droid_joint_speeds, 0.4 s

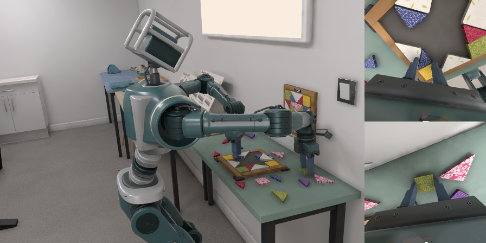R joints 91 30 -106 72 -88 74 -131, 572 -189 20, 6 -1 -100, -11 -99 1, 43. L joints 92 22 -103 111 87 -78 43, 371 36 37, 0 0 -100, -71 -70 0, 34. Torso joints 377. Base. Camera -208 -1240 628, 25 92 -29, 96 -28 -8

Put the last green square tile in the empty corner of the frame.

[0.16, -0.01, 0.07, 0.14, 0.06, 0.17, 0.11, 0.69, 0.11, 0.15, 0.10, 0.08, 0.13, -0.10, -0.32, 0.64, 0.000, 0.000, 0.000, 0.000]
